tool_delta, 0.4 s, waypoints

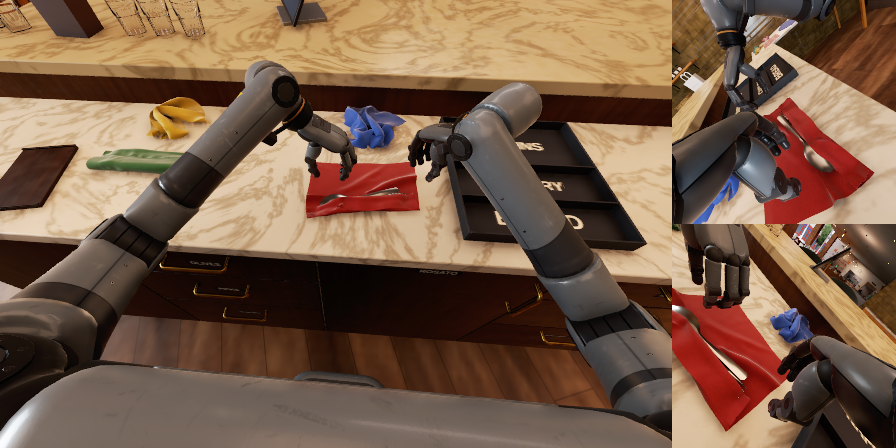R 200 436 451, 0 100 -2, -36 1 93, 37, tips 17 20 123, 26 74 124, 6 74 125, -15 74 121. L -14 445 447, 0 100 1, -100 0 1, 44, tips 17 -16 124, 26 -76 125, 6 -77 125, -15 -78 121. Base. Head 5 56. Camera 510, 0 83 56, 100 0 0

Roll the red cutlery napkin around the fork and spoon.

R495518501500499469501t500500500i500501500m500500500r500500500 L484506501500500501490t500492499i500507499m500505499r500504500 B500500500
